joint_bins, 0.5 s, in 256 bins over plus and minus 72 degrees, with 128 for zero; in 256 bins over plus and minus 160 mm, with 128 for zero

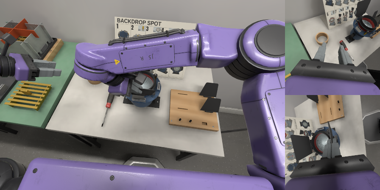R joints 112 -4 83 94 48 138 140, 384 45 1008, 24 -44 -87, -95 6 -29, 5. L joints 79 109 102 120 111 58 -61, 453 382 1012, 55 -53 -65, -69 -72 0, 42. Torso joints 714. Base. Head 4 59. Camera 118 6 1415, 51 4 -86, 8 -100 0

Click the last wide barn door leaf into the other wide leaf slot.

127 128 127 128 127 127 129 1 128 128 128 128 128 128 128 113 128 128 128 128 128 128
